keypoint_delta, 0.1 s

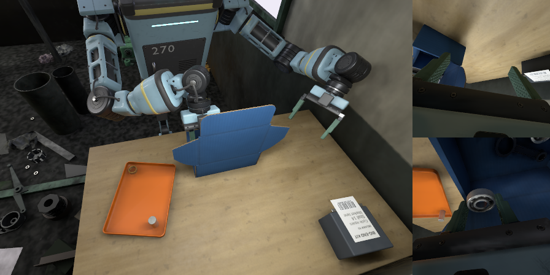R 7 511 373, 12 90 -41, 96 1 29, 51. L 360 485 446, -43 81 -40, 68 0 -73, 110. Base. Camera 1483, 2 78 62, 100 -3 0

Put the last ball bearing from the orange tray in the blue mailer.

R522501503508499502489499493 L500499500 B500500500
